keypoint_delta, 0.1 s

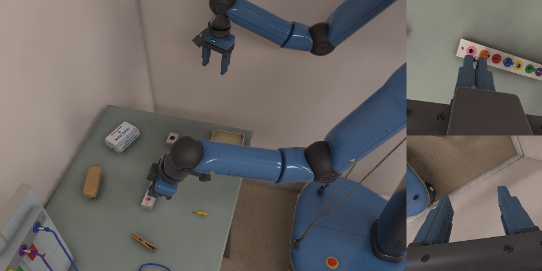R 21 835 1037, -9 100 -2, -82 -6 57, 60. L -146 894 595, -43 89 16, 14 -11 98, 6. Camera 955, -2 75 66, 100 2 0

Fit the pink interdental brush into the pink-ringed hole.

R500500500 L503513501484492501477488493
